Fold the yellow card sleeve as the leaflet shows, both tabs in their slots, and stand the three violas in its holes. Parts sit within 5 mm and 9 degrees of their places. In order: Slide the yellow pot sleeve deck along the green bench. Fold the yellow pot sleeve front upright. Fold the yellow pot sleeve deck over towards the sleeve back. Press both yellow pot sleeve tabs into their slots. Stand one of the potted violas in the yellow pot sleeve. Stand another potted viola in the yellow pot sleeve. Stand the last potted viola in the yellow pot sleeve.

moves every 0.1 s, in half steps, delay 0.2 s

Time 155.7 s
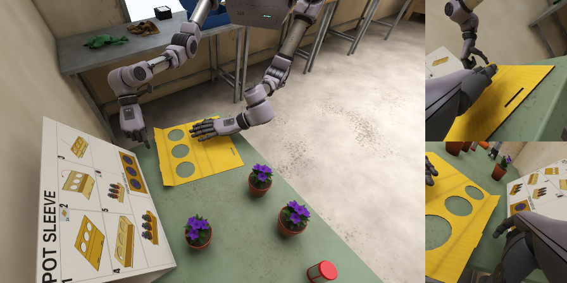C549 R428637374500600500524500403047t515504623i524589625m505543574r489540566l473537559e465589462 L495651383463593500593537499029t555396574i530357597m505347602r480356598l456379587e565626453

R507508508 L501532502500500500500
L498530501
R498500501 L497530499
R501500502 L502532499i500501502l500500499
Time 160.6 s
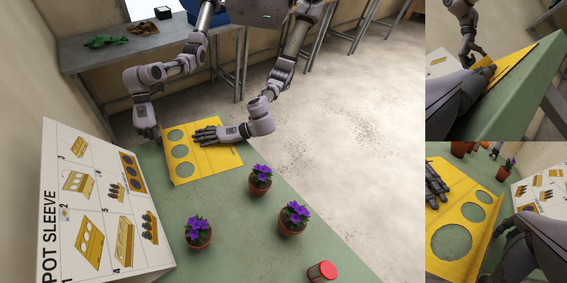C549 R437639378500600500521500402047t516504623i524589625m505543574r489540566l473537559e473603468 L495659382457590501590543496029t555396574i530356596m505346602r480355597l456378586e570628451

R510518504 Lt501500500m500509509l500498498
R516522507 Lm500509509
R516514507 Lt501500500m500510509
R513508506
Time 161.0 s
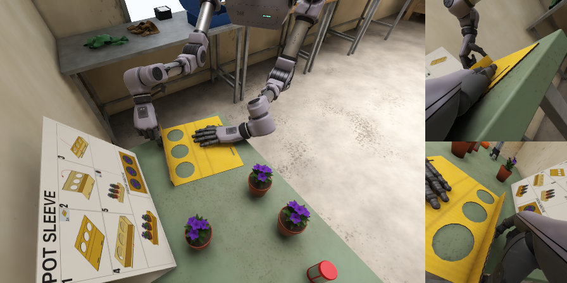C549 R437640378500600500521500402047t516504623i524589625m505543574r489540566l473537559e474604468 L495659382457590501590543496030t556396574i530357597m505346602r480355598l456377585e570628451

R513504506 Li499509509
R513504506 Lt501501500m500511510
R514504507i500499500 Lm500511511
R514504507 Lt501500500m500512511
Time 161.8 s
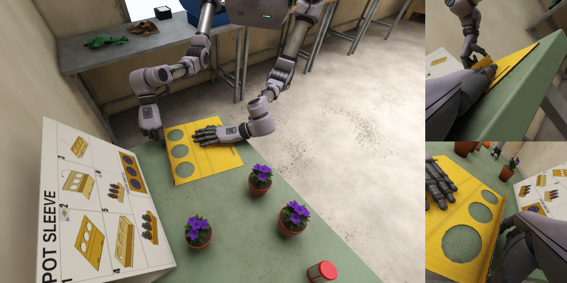C549 R440642379499600500520500402047t514504623i524590625m505543574r489540566l473537559e477607469 L495659382457590501590543495029t557397574i530357597m505347602r480356598l455377584e570628451

R513492506t503499500i500498500 Lm500512512r501504504
R513492506 Lt499500500
R515488505 Lt501500500
R515486505t504499500 Lt502501500m500511511
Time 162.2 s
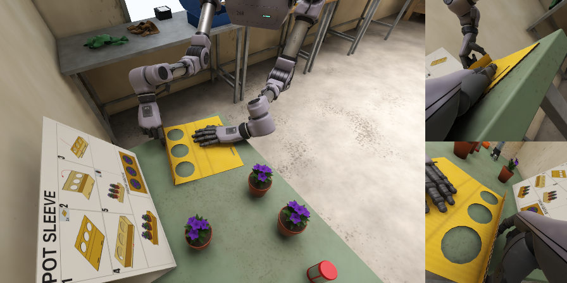C549 R441640379499600500520500402047t514504624i524590625m505543574r489540566l473537559e477606469 L495659382456590500590544495029t556396574i530357597m505348602r480356598l455377584e570628451

R515484505 Lm500510510
R517482506 Lt499500500r500503504
R517480506 Lt501500500
R520480507i500498500 Lt502501500
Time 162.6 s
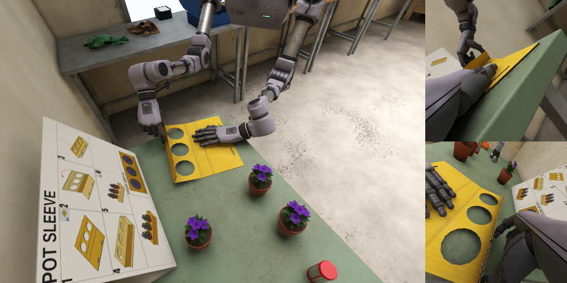C549 R441636380499600500520500402048t515504624i524589625m505543574r489540566l473537559e477606469 L495659382456590501590544495030t556397574i530357597m505347602r480356598l455377584e570628451

R525480507501498493500 Lt501500500i499508509r500503503
R527480509503496490500i500497500 Lt498499500
R528482510504496490500
R530484512505498485500 Lt497499500i499507508r501504504
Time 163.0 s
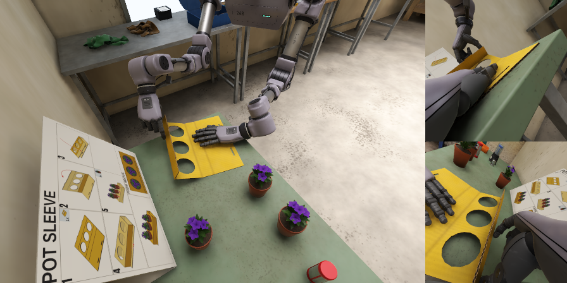C549 R443631380500600500519500402048t514504624i524589625m505543574r489540566l473537559e478605468 L495659382456590500590544495030t557397574i530357597m505347602r480355598l455377584e571628451

R533484513507498480500 Lt497499500
R536486514508498477500 Li499508509
R538488513510498477500t504501500i500498501 Lt498500500i499508508
R541492516509498475500 Lt498500500i499509509
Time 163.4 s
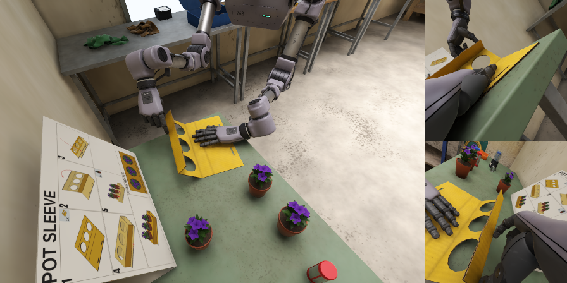C549 R447625381509600502520500402048t515503624i524588625m505543574r489540566l473537559e478604467 L495659382456590501590544495029t555396574i530356597m505347602r480356598l455377584e571628451

R542496518509498473500 Lt500500501i499508507r500503503
R543500517511498474500i500499500 Lt502500500i499507507
R543504517510498477500i500499500 Lt503500500m500509510
R539506517508498477500 Li499507506m500509509
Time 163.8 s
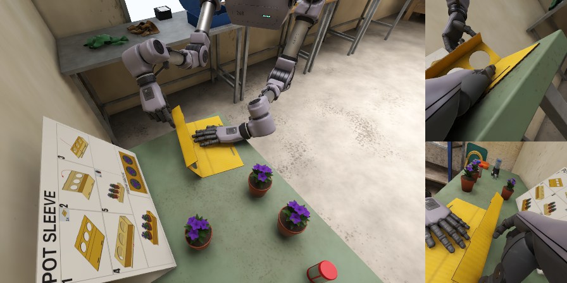C549 R454620384526596507520502402048t516503623i524588625m505543574r489540566l473537559e476603467 L495659382456590501590544495028t553396574i530358598m505348603r480356598l455377584e571628451

R532508515510498481500t502502500 Li499506505
R511512506506500489500 Lt499500500i499505504m500508509
R479516496504500499500i500499500 Lt500501500i499505503
R452522489500500506500t500501500 Lt500501500i499504503m500508508
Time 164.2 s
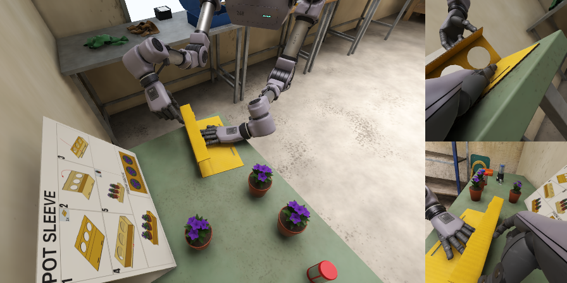C549 R462619386541591513522504403047t517504624i524588625m505543574r489540566l473537559e475603467 L495659382456590501590544495029t556396574i530357598m505347603r480356598l455377584e571628451

R440532485499500509500i500501500 Lt500500501i499503502
R439540483498500512500t499501500 Lt503501500i499504503m500510510r501503504
R441544483499500513500 Li499503502m500509509
R448540484499500513500t499502500 Lt500499500m500509508
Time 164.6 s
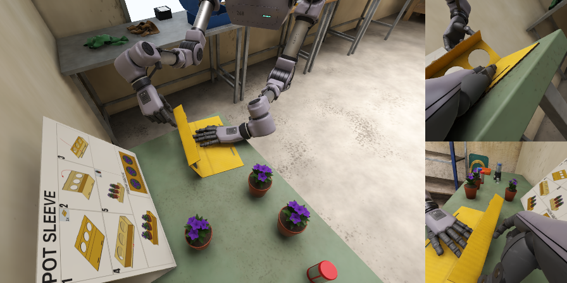C549 R453622383539591512522503402046t517504623i524588625m505543574r489540566l473537559e469598466 L495659382457590501590543495030t555396574i530357596m505346602r480356597l455377584e571628451

R451532485496500512500t499500500 Li500501501
R466520490497500508500t499499500 Li499504505m500510509
R486510497 Li500500501m500509508
R498504501499502503500 Li499504505m500509508
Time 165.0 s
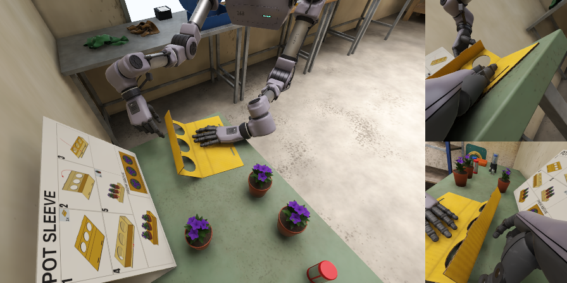C549 R440630379531594510522504402046t516505623i524588625m505543574r489540566l473537559e463590463 L495659382457590500590543496030t556396574i530357595m505346602r480355597l455377584e570628451

Lt500499500i499502503m500509508
Lt499499500m500506505
Li499503504m500506505
Lt501501500i499504505m500506505
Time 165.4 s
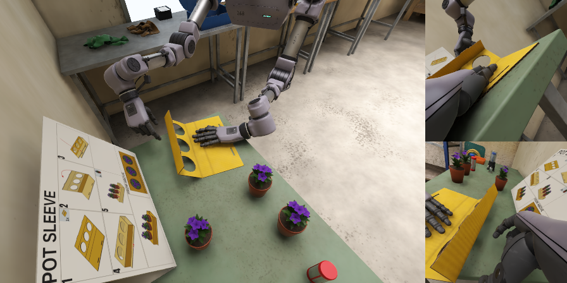C549 R438631378529595510521503402047t516504623i524588625m505543574r489540566l473537559e463589463 L495659382457590500590543496030t556396574i530357596m505346602r480355597l455377584e570628451

Lm500504503
R498500501 Lt501501500i499505506m500504503
Lt500500501m500502501
Lt502501501i499506507m500503501
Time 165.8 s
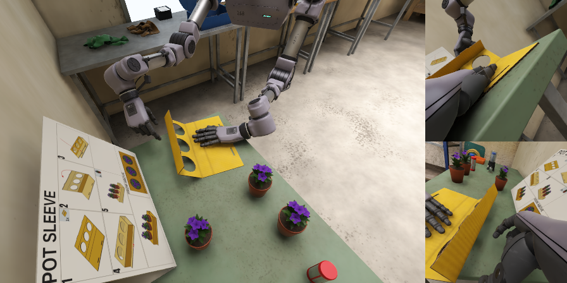C549 R438631378529595509521503402047t516504623i524588625m505543574r489540566l473537559e463589463 L495659382457590500590543496030t555396574i530356596m505346601r480355597l455377584e570628451

Lt501500501i499506507m500501499
Lt500500501m500501498r501505505
L503520503i499507508m500501499
R503504503 L500498504t502501500m500502502
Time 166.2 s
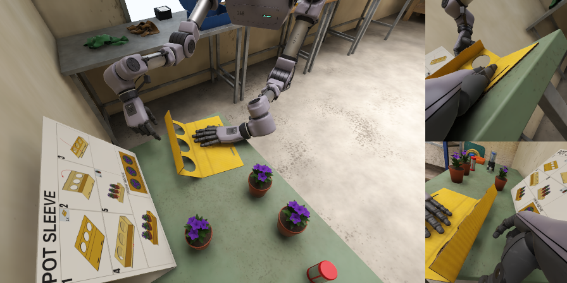C549 R438631378529595509521503402047t516504623i524588625m505543574r489540566l473537559e462588463 L495659382458591501590542496031t556396575i530356595m505345599r480354596l455377584e570628451

R506506504 L495472504t501500500r501506506
R506506504501500497500 L493454503t500500499m500499501r501505505
R505504502 L501448502i499502502m500499501r500499500
R504504500 L533466508t500500499i500496496m500500502r500497497
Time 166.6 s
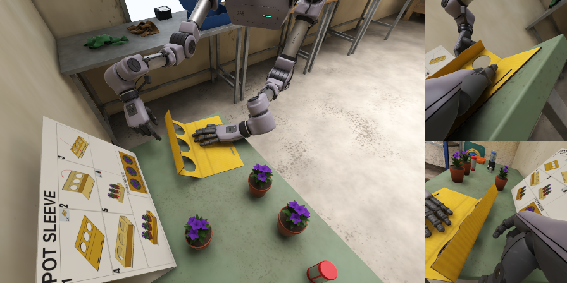C549 R439632378529595510521503402047t516504623i524588625m505543574r489540566l473537559e463589463 L495657382460592502592540496028t557397575i530360601m505347600r480358600l455377584e569627451

R510506503 L563488518t498499500i501495494r500496496
R510508504501500497500 L566500519t500500501
R508508503 L544504513502502499500t498499501
R503504501 L519512503t501500500i500499499
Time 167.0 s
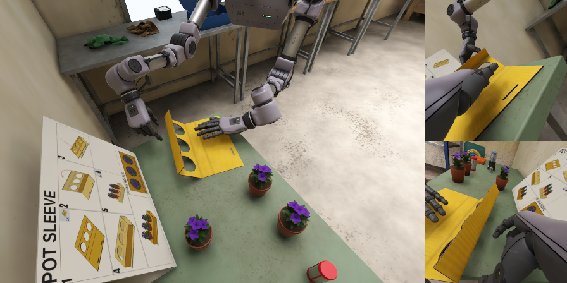C549 R440632379530595510521503402047t516504623i524588625m505543574r489540566l473537559e463591463 L502649384462593501593538497029t557397574i530359600m505346601r480357599l455377584e572629453

R505506502 L506524500t500500499
R508506503501500497500 L503530501t501500500
R506506504 L501530502t497499500
R503504501 L498528501t494498500
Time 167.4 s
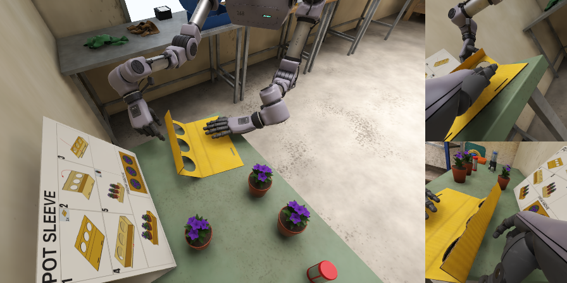C549 R441634379531594510521504402047t516504623i524588625m505543574r489540566l473537559e464592464 L508652386462593502593538496030t557397574i530357597m505346602r480356598l455377584e578631454

R507504501 L499530498t497499500
R522508506 L500530500t501500500
R540514514499500503500 L503528501m500501500
R552516518 L503524503m500503503
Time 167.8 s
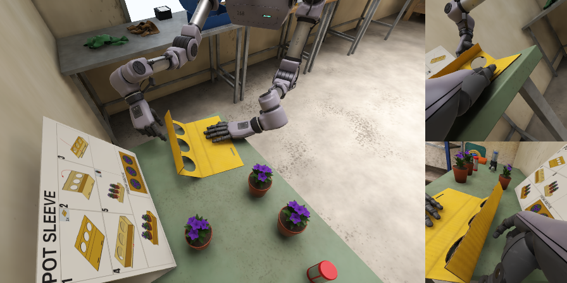C549 R443634380532594511521504402047t516504623i524588625m505543574r489540566l473537559e465594465 L508658386462593502592538496029t553395574i530356596m505345601r480355597l455377584e578631455

R558518522499500503500 L503520503r500503504l500501500
R556514521498500505500 Li499504505m500502503r500504505
R551508519499500509500 Lm500503504
R542498513496500512500 Lt501501501i499505506m500504505l500501501
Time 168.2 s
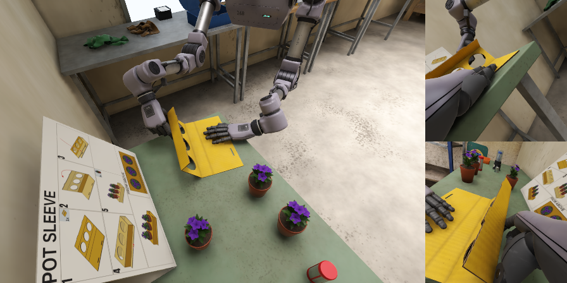C549 R453637383530595509521503402047t515504623i524589625m505543574r489540566l473537559e474605469 L507660385459591502591541495032t555395574i531354593m505344598r480353594l455376584e580631455

R533494513495500515500 Lm500505506r501504505l500501500
R526496511496500512500 Li499506506m500505506r501505505
R520496507497500510500t500500501 Li499506507m500506507r501505505
R518494508499500507500t501500501 Lt501501500i499506507m500506507r501505506l500500499
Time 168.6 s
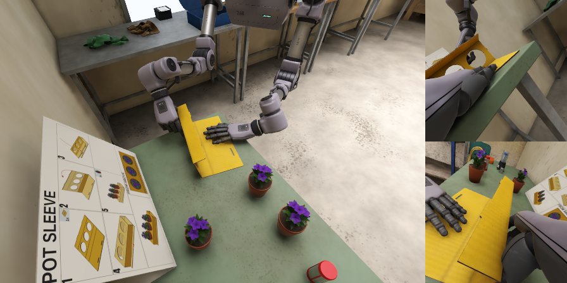C549 R461637386522597507521502402047t515504623i524589625m505543574r489540566l473537559e484611471 L507659385459591501591541495031t555396574i531355594m505344599r480353595l456378585e580632455

R520492507500500504500 Lm500506507l500500499
R522494506 Li499506507m500506507r501505506l500499498
R522494506 Li499507507m500507507l500499497
R523492508t502499500 Lt503501500m500507507l500498496
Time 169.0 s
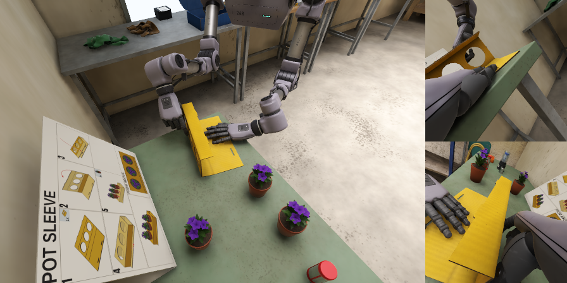C549 R463634387516599505519502402047t514504624i524589625m505543574r489540566l473537559e490612472 L507659385458591501591542495031t555396575i530356595m505345600r480354597l456378586e580632455

R522492506 Lt504501500i499507507m500507507l499497495
R517496504 Lm500506507l499497494
Rt503499499 Lt501500500i499507508m500507508
Rt503500499i500499500 Lt499499500l500498498
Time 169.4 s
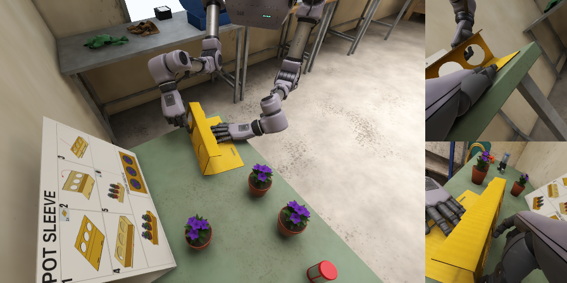C549 R466632388516599505519502402048t514504624i524589625m505543574r489540566l473537559e493612472 L507659385457590501590543495030t557397575i530356596m505346601r480355597l456378586e581632455

Lr501505505
Lt500500499
Lt499500500
R510502503 Ll500501501
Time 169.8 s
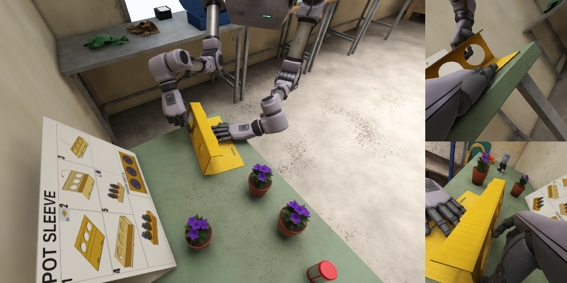C549 R466632388516599505519502402048t514503623i524589625m505543574r489540566l473537559e493612472 L507659385457590501590543495030t557396574i530356596m505346601r480355597l455376583e581632455

R515498505501498497500t503501501
R519494505502498495500i500498500 Ll500501501
R522492506503498492500 Lt499499500l500501501
R521492504503498492500
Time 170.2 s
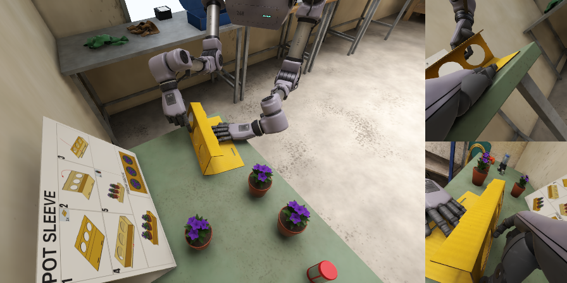C549 R467631388516599505519502402048t514504623i524589625m505543574r489540566l473537559e493612472 L507659385457590501590543495030t556397574i530356597m505346601r480355597l455377584e581632455

R522494506503498492500 Li499508508m500508508l500501501
R522496506503498490500t504501500
R522500506504498488500 Lt500500501
R522502506505498485500
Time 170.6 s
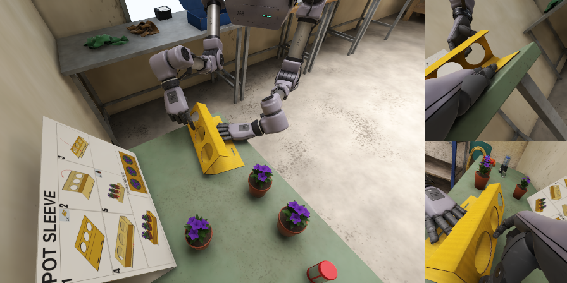C549 R470629389520598506519502402047t515504624i524588625m505543574r489540566l473537559e494612471 L507659385457590501590543495030t556396574i530356596m505346601r480355597l456378585e581632455

R520504507505498485500 Lt501501500
R516504507504500488500t503500500i500501500 Lt498499500m500508508
R496504501 Lt499500500
R474502493500500500500
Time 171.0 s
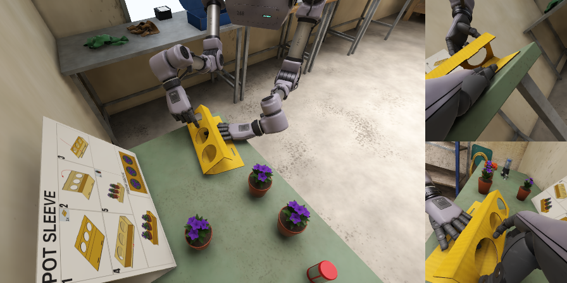C549 R474629390529595509520503402046t516504624i524588625m505543574r489540566l473537559e494612471 L507659385457590501590543495030t556396575i530357597m505347602r480356597l456378585e581632455

R461502488 Lm500508509
R456504487501500497500t501500500
R454508488503500490500 Lt499499500
R452512487505500485500t499500500
